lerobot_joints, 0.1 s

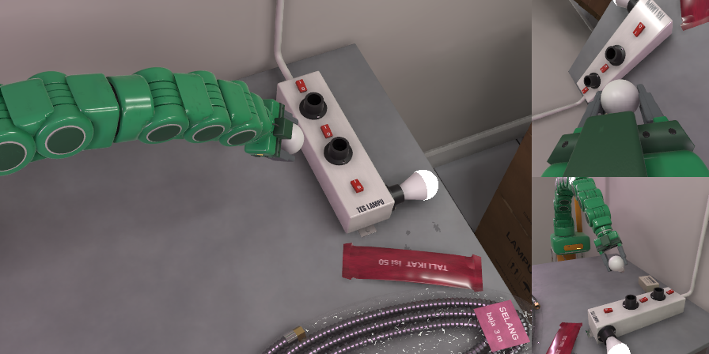R joints 5 20 -4 12 17 12 27, 972 48 922, 56 14 -82, -43 -80 -43, 58. Camera 561 -726 2169, 23 48 -84, 92 -39 3
{"j1.pos": 4.7, "j2.pos": 19.9, "j3.pos": -3.9, "j4.pos": 12.3, "j5.pos": 16.8, "j6.pos": 12.4, "j7.pos": 26.7, "grip.pos": 62}

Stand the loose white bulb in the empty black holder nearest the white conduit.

{"j1.pos": 2.1, "j2.pos": 19.9, "j3.pos": -2.1, "j4.pos": 12.9, "j5.pos": 24.8, "j6.pos": 10.0, "j7.pos": 7.0, "grip.pos": 57}
